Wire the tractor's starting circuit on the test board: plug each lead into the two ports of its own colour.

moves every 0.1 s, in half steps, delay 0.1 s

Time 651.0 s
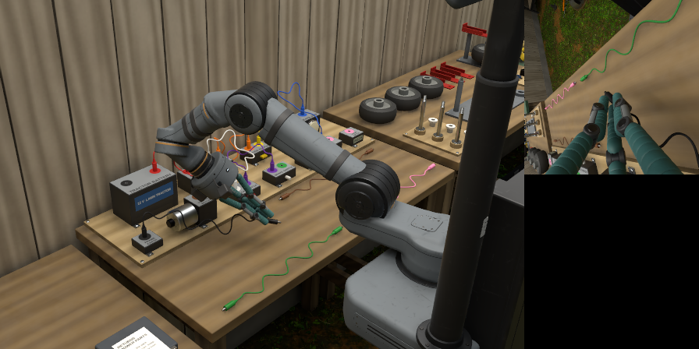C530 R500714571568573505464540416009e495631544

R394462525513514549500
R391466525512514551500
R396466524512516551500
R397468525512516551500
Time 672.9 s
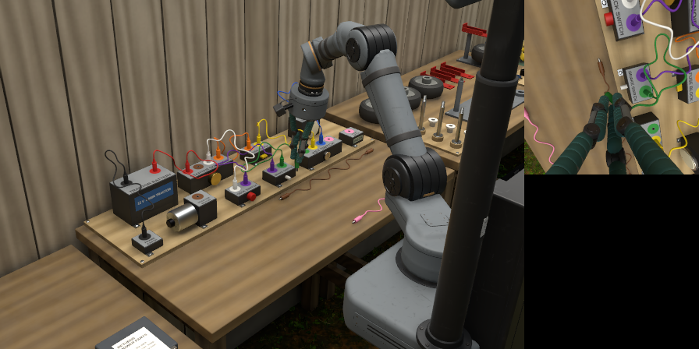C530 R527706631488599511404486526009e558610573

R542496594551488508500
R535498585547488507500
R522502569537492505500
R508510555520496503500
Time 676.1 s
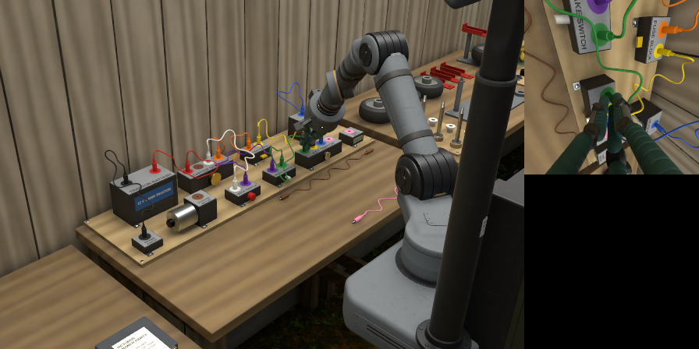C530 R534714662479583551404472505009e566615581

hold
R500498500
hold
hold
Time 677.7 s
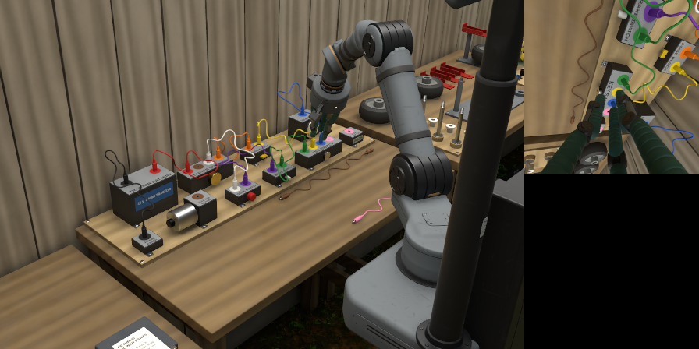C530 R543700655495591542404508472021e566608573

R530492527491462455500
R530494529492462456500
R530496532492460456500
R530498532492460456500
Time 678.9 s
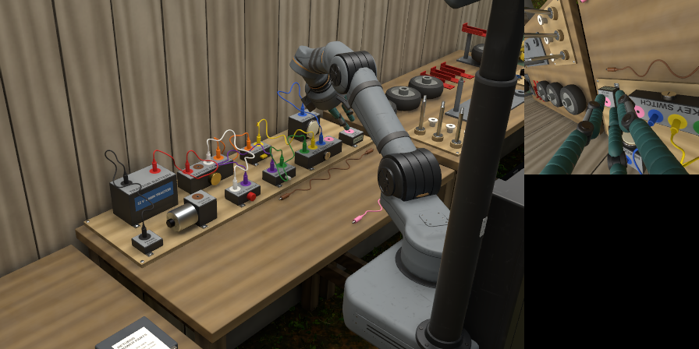C530 R564702676547576545500551414021e552630589

R539538543494464458500
R536544541494468463500
R533544535495476473500
R526540525498486484500
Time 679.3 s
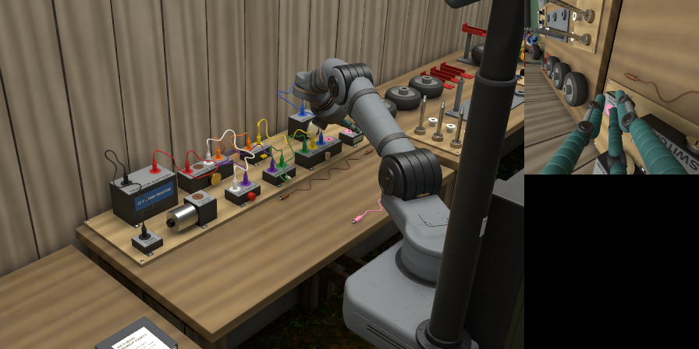C530 R572711685554564555536541416021e551639593

R517532517500494494500
R509520511
hold
R500502500
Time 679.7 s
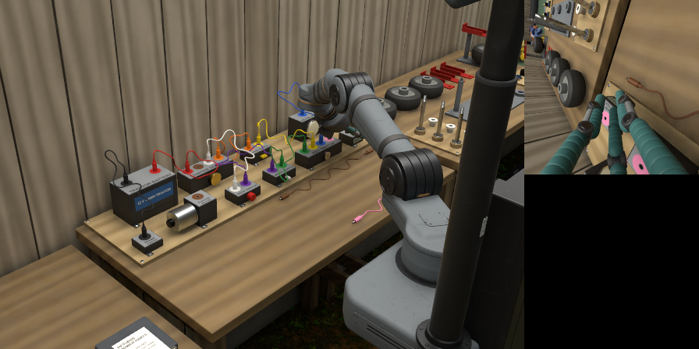C530 R576717688555562556541539418021e553646596

hold
hold
R507508496500498500500
R513518490
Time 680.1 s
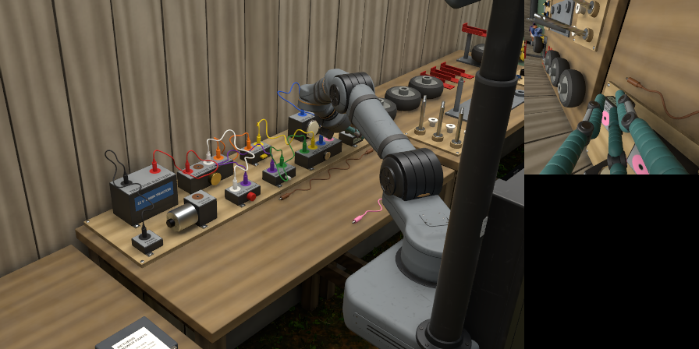C530 R576717688555562557541539418021e553646596

R521528484500496500500
R522534480500494500500
R522536483
R515534490500496500500
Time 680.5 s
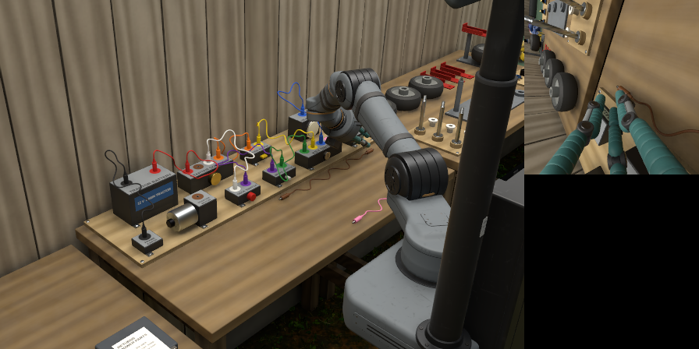C530 R580723685553561559544539419021e556643596

R507530496
R504520499
R501514501
R501510501
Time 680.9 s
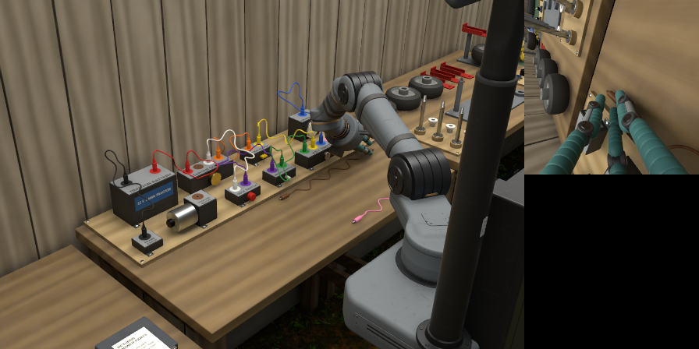C530 R582729684552561559545539420021e558645597

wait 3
R500504500
R500506500
R499508501
R500502500
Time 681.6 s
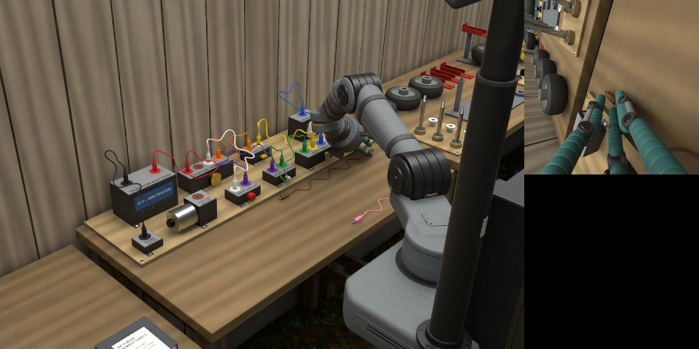C530 R582730684552561559545539420021e558646597

hold
hold
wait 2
R499502501
hold
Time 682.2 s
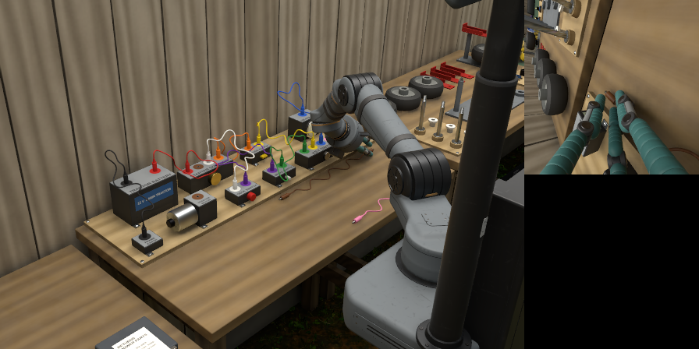C530 R582730684552561559545539420021e558646597

R499500501
hold
R497500503
R497502503503500500500
R500506503
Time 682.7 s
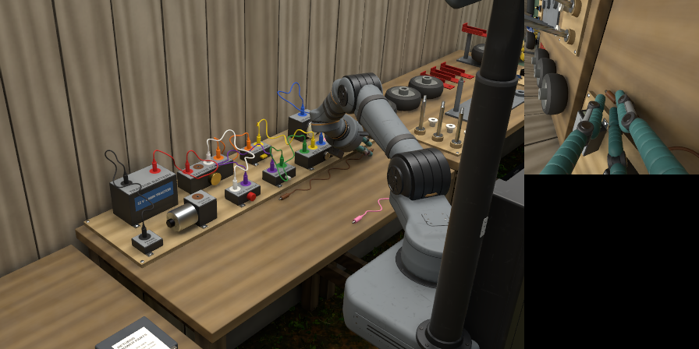C530 R582729684552561560545539420021e558646597

R501512501
hold
R500512503499500501479
hold
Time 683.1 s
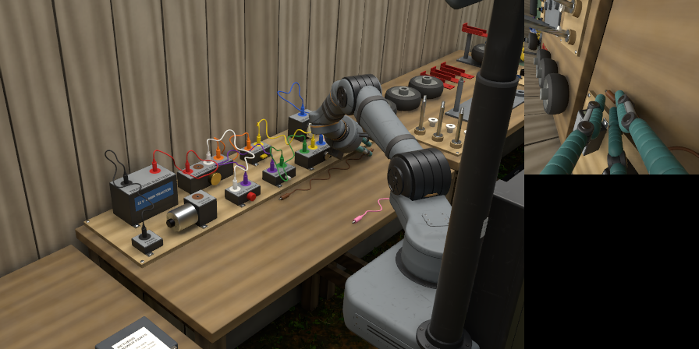C530 R582730684553560560545540420020e557647597

R500512503
hold
hold
hold
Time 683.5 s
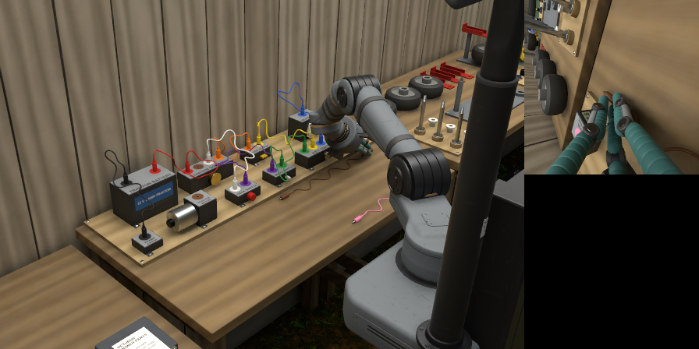C530 R582730684553561560545540420009e558647597

hold
hold
R499496504
R497482503
R499460499499502504500
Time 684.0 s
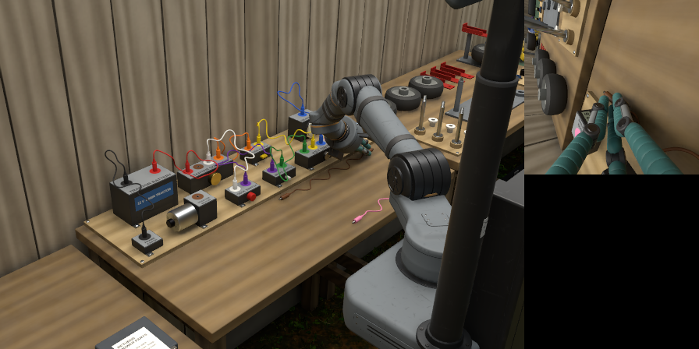C530 R582730684552561560545540420009e558647597

R494442489499506510500
R473442456497510514500
R451454424497512517500
R437472404497514520500
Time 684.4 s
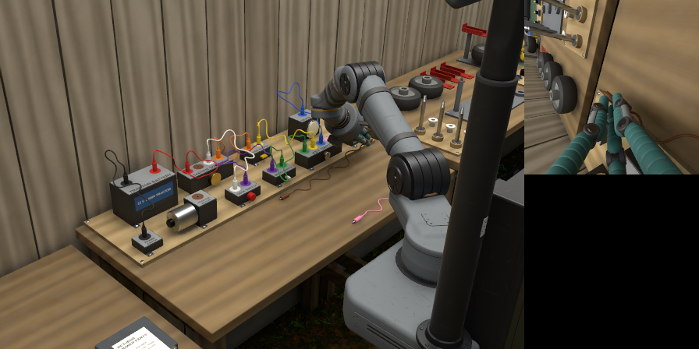C530 R579720680550565558539542418009e558636593

R435486397496516521500
R437492396493516521500
R435494395493514521500
R434494393496514521500
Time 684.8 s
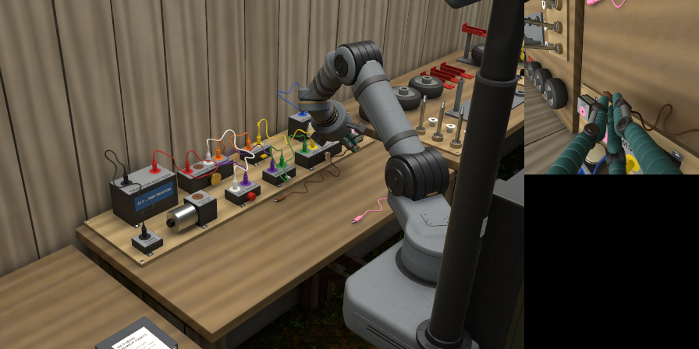C530 R565715659545573552524546415009e552621582

R435494395496516521500
R437494396493516521500
R434496396493514521500
R435496395495514523500
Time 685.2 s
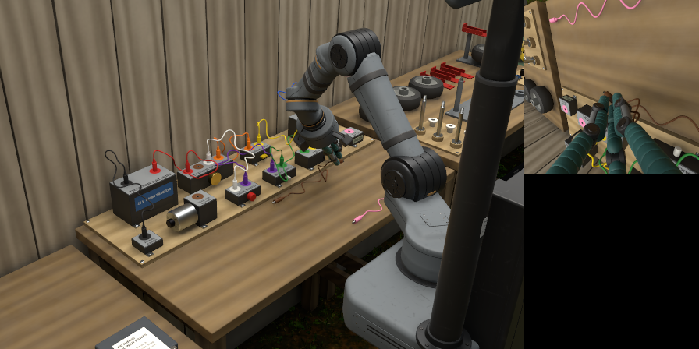C530 R551713637537581546508547412009e548611569

R435494395495514523500
R435494395495514523500
R435494395496514521500
R438494395495514520500
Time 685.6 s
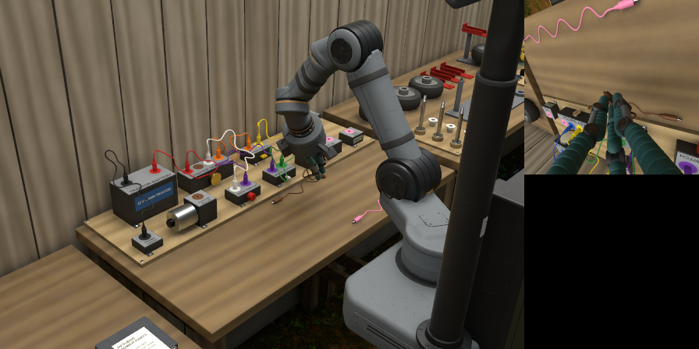C530 R537711614527587541492545411009e546603556

R437494396493514521500
R435496395495514523500
R437496393495514523500
R437494393495514523500
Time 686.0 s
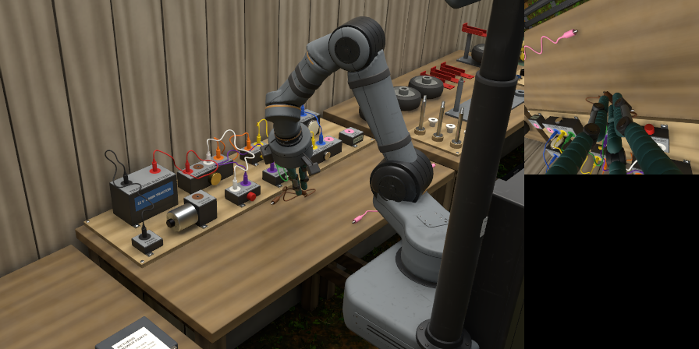C530 R523710592516591537476540412009e545598544

R438494395495514523500e502490458
R438496395495514520500e500494460
R440496396493514521500e495494459
R437496393495514523500e494494458
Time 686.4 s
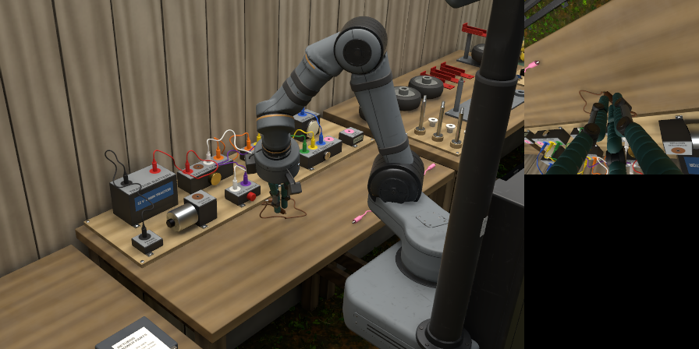C530 R510708569505594534461533414009e545596534

R437496393496514521500
R441496395496514521500
R441496395495514523500
R440496396495512523500
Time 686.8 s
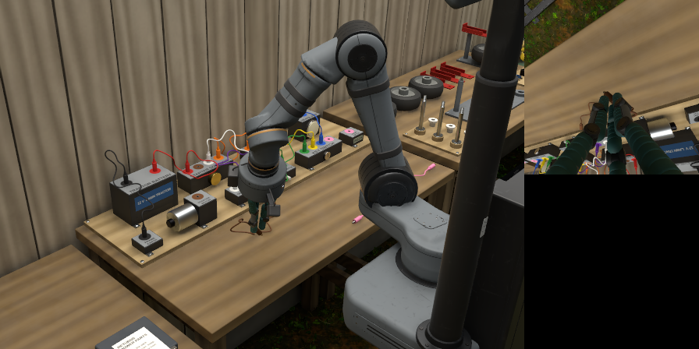C530 R496707546493594532447524418009e543595524

R437496396496512521500
R430494406496512521500
R427492431496512521500
R441488506495514523500
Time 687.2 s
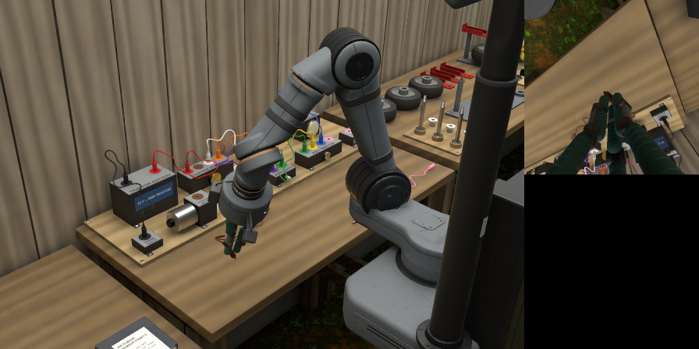C530 R482706524480593531436512424009e537596514

R460486584496514524500
R477486626496512524500
R486486632497512523500
R489486629497514523500
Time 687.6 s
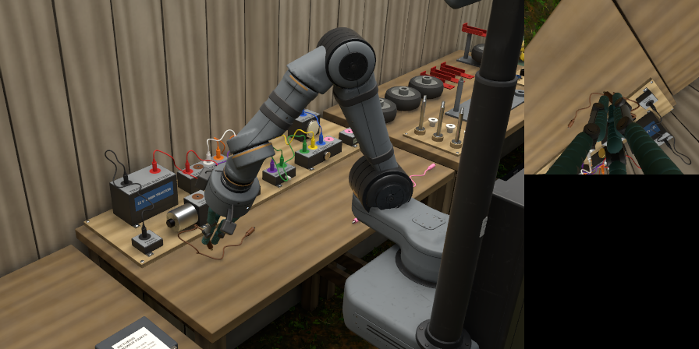C530 R472704535468590531428499431009e537596519

R489486629500514523500
R490488630500514523500
R490488630497512523500
R490490625499512521500
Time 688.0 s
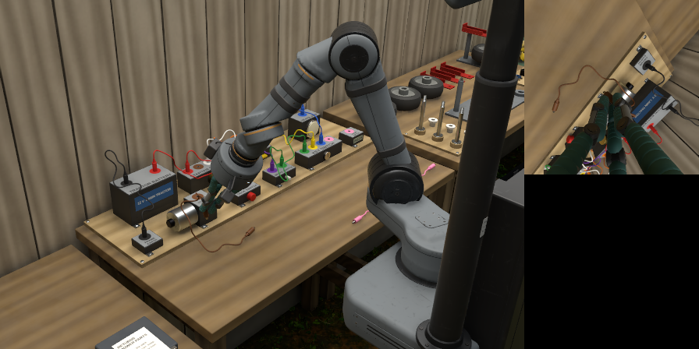C530 R469701562458584533423485438009e542597532

R487492613500512520500
R484498588500508514500
R484506562500504508500
R483508540
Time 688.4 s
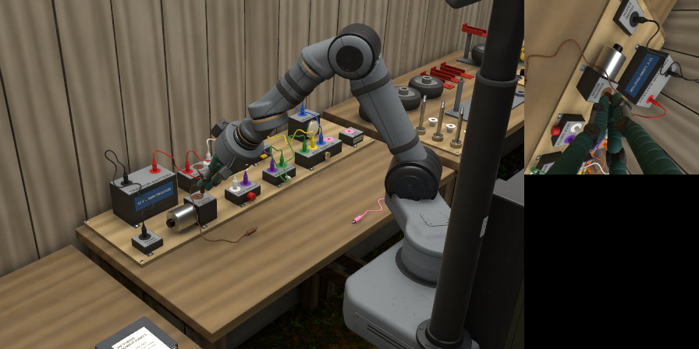C530 R466701585449579535421473445009e544602544

R486508523
R492504511
hold
R501500501
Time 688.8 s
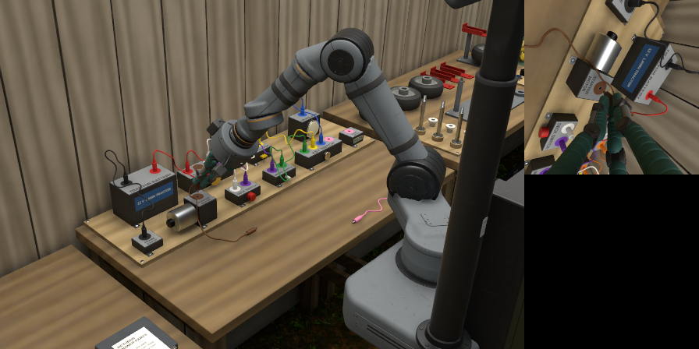C530 R463703591448578535421472446009e541605547

hold
hold
R500508500499500499500
R501514499
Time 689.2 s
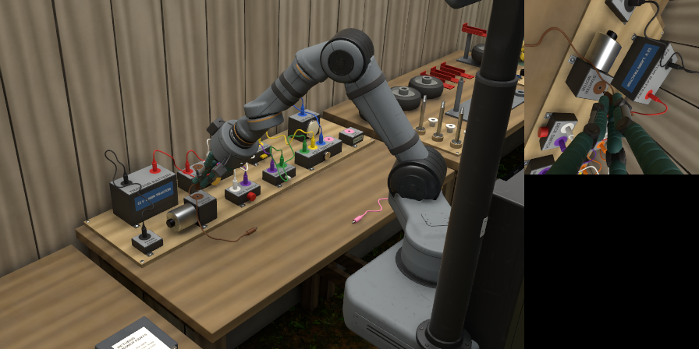C530 R463703591448578536421472445009e541605547

R499514499500500497500
R500510500
R500510500499500499500
R500510500
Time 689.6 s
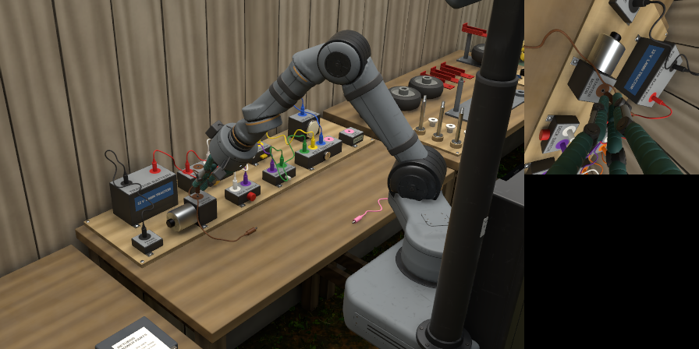C530 R463705590450579535420474446009e540607548

R499514501499500499500
R500520500
R500524500499500496500
R501528501497500494500
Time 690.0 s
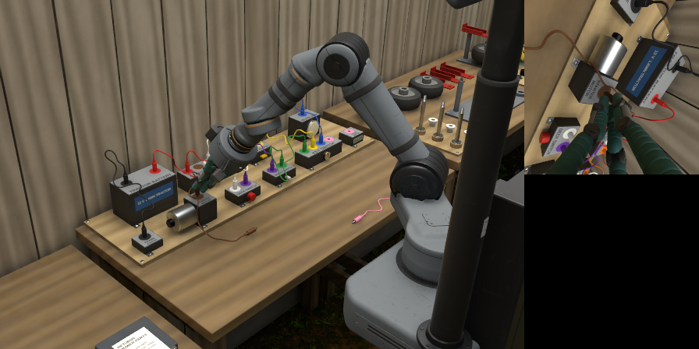C530 R462707590450579535420473446009e539608548

R501536501
R503540500496500493500
R503534500
R503532500
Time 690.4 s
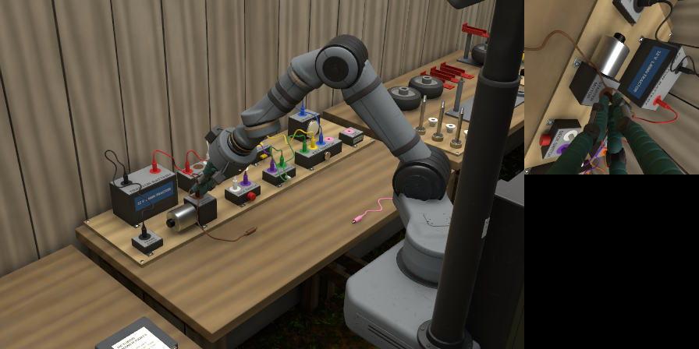C530 R462708591450579535420473446009e538609549

R503522500497500494500
R501512501497500497500
R501504501499500499500
R499498501
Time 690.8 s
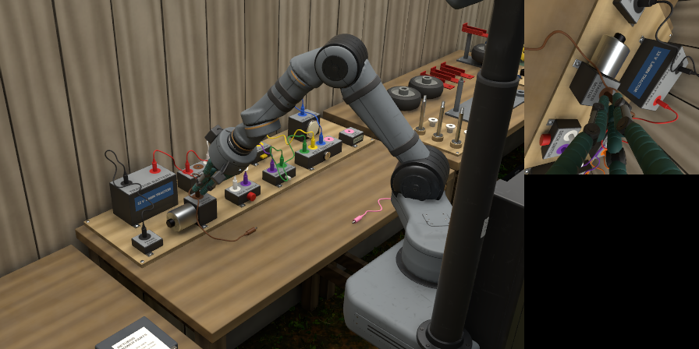C530 R462708591450580534420473446009e539609549

hold
R499496501
R500496500501500501500
hold
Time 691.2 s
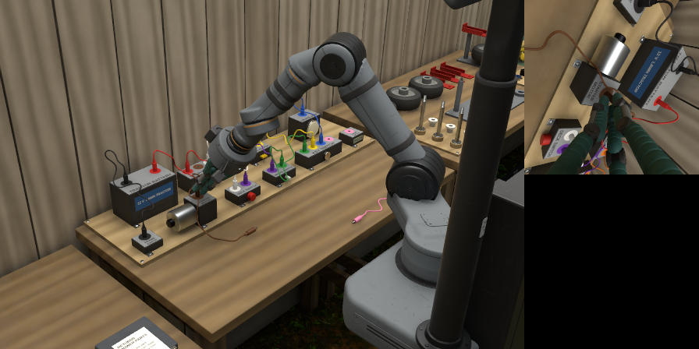C530 R462708591451580534420474446009e538608549

hold
R500500500500500500500
hold
hold
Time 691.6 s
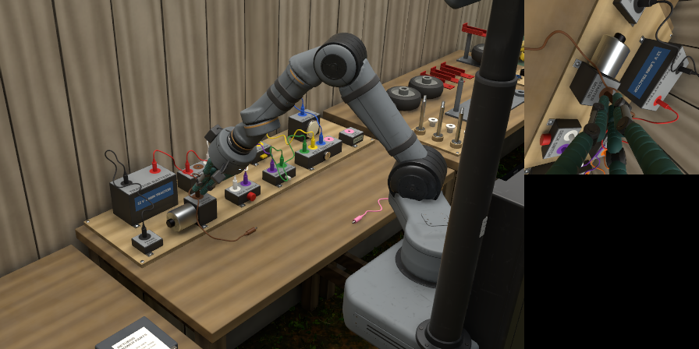C530 R462708591450580534420474446009e538608549

hold
R500500500500500500512
hold
hold
hold
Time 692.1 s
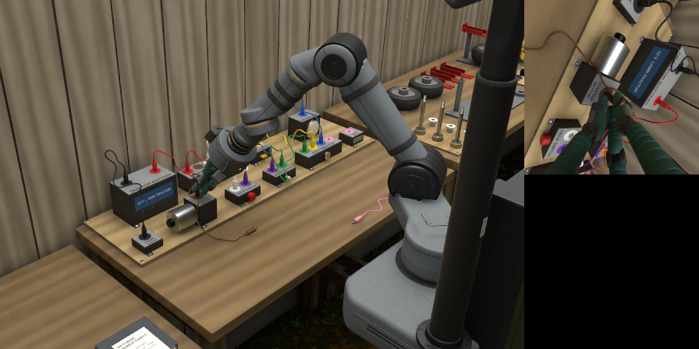C530 R462708591450580534420474446015e538608549

R501500499
R508490494
R517480489
R525470483501500499500
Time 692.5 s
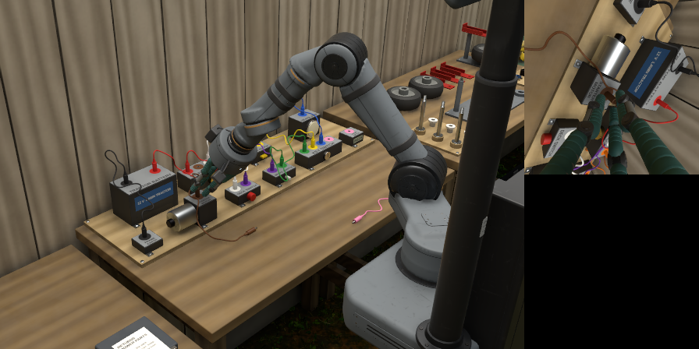C530 R463707590450580534420474446021e539607548

R532466478501498496500
R525476486500496492500
R513490493501494490500
R504498496504494487500
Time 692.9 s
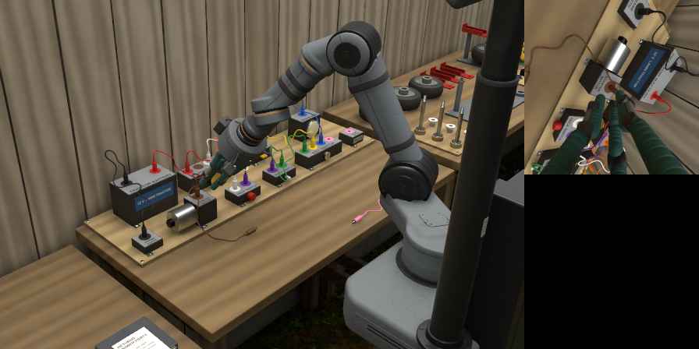C530 R469700587452581534421476444021e543600543

R507498496503494486500e487494487
R508496494500494486500e497498494
R508496491500490480500
R515496487502482466500
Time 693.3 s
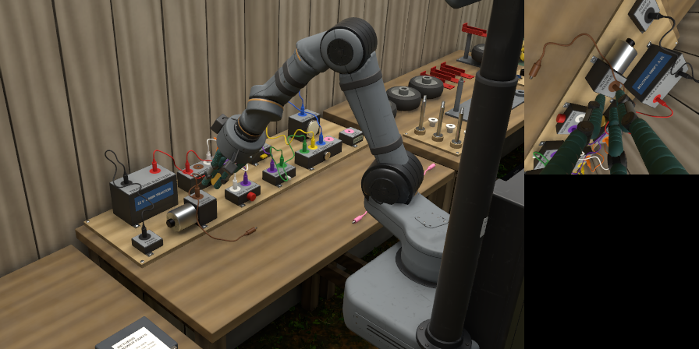C530 R470700586458584533421484440021e541598541

R521498481504474456500
R520506477504470453500
R518514481505472452500
R518520487505472452500
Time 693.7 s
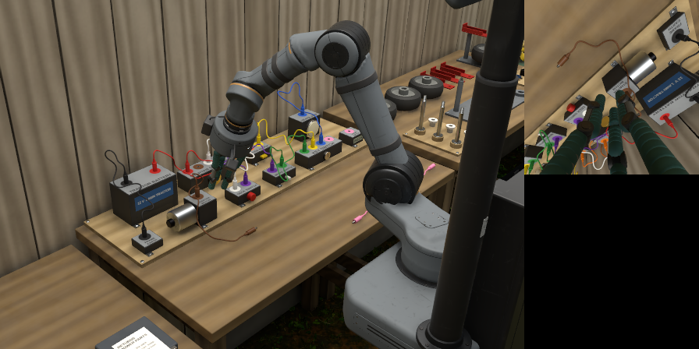C530 R474700582479593529431507427021e537600540

R514524489507472450500
R513524490507474450500
R510526490507474453500
R510528490507472453500
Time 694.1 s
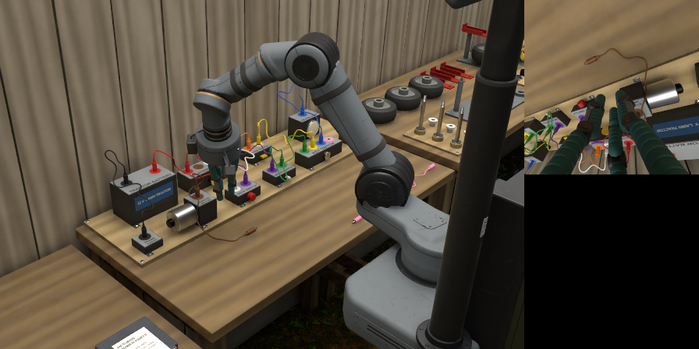C530 R478704579507595531455531416021e521606538

R511528491507472450500
R508526491507474450500
R508528491507474453500
R510528493507472453500
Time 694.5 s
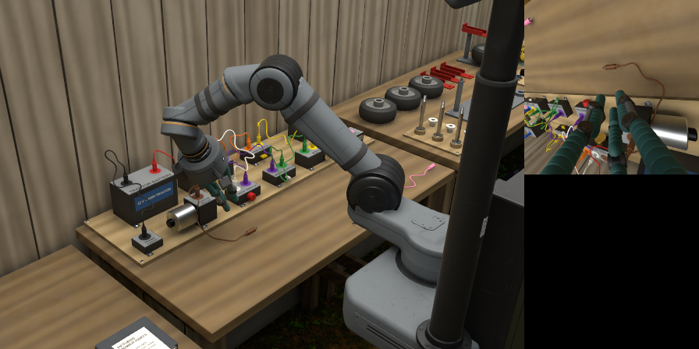C530 R480710577533586539487545411021e504617534

R511528497507472453500
R510530501507472453500
R509528503507474456500
R507522504505480463500
